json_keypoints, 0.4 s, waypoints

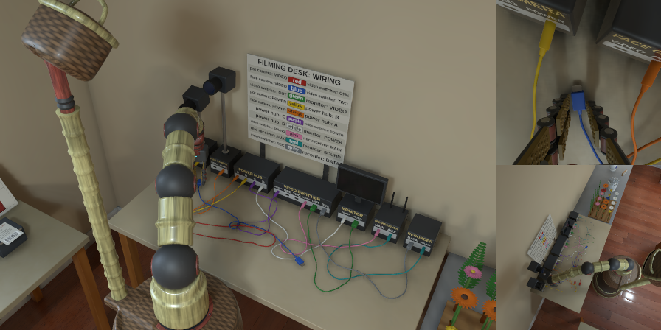R 667 414 887, -1 0 -100, 38 -93 0, 26. Base. Camera -595 -626 2271, 66 41 -63, 52 -85 -1
{"arm": {"points": [667.7, 413.4, 1007.2, 658.5, 435.0, 887.3, 675.8, 392.4, 887.1]}, "base": [0.0, 0.0, 0.000]}

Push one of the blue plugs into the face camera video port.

{"arm": {"points": [668.2, 413.6, 1007.5, 663.5, 422.9, 887.6, 671.5, 404.6, 887.5]}, "base": [-0.1, 0.0, 0.000]}
